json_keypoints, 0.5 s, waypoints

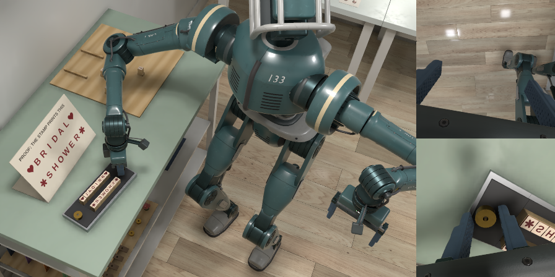R 425 -274 40, 0 0 -100, 67 74 0, 34. L 296 433 302, 0 0 -100, 0 -100 0, 110. Base. Camera 1044 499 1456, -50 -35 -79, -63 78 5
{"right": {"points": [424.5, -274.2, 159.8, 406.6, -294.0, 39.8, 442.7, -253.9, 39.9]}, "left": {"points": [295.9, 433.3, 421.7, 295.9, 368.3, 301.7, 296.0, 498.3, 301.7]}, "base": [0.0, 0.0, 0.000]}

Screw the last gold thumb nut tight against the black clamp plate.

{"right": {"points": [424.5, -274.1, 159.9, 422.0, -289.7, 39.9, 426.9, -258.1, 40.0]}, "left": {"points": [295.9, 433.3, 421.7, 295.8, 368.2, 301.8, 295.9, 498.2, 301.7]}, "base": [0.4, 0.3, 0.000]}
